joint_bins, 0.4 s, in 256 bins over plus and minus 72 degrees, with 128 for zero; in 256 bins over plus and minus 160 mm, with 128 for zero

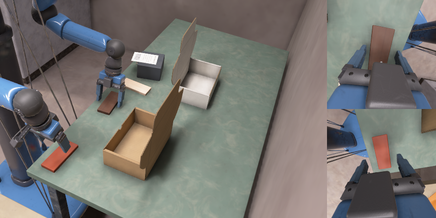R joints 7 -29 125 15 -97 -91, 262 -179 86, 2 26 -97, 100 -7 0, 85. L joints -1 -24 110 15 -85 -88, 279 153 16, 1 -27 -96, -100 -4 1, 84. Torso joints 774. Base. Camera 777 -708 888, -21 71 -67, 92 37 9

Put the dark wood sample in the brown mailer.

128 128 128 128 128 128 232 128 128 128 128 128 128 120 128 128 128 128
